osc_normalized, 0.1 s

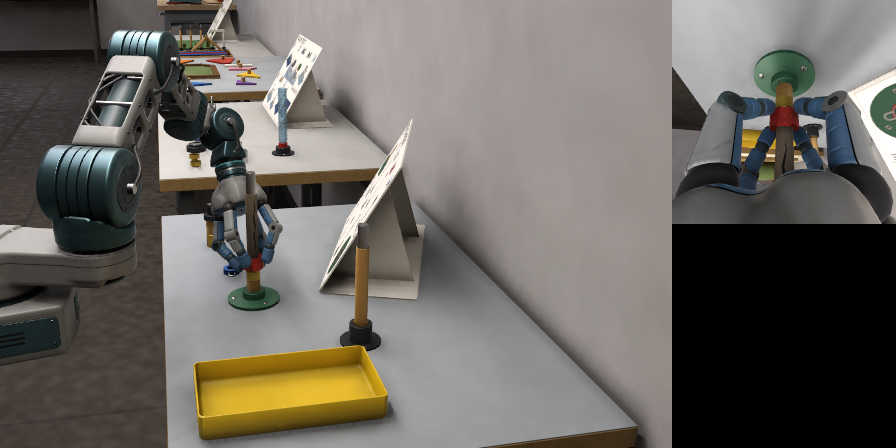R 500 112 84, 4 -54 -84, 75 -53 38, 38, tips 0 -29 157, 30 0 157, 0 28 157, -28 0 157. Base. Camera 106 -1155 642, 38 86 -35, 91 -40 1

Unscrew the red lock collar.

[-0.007, 0.000, 0.002, -0.011, -0.006, 0.257, 0.71, 0.000, 0.007, 0.000, -0.012, 0.000, -0.006, 0.000, -0.006, -0.006, 0.007, 0.000, 0.000, 0.000, 0.000, 0.000]
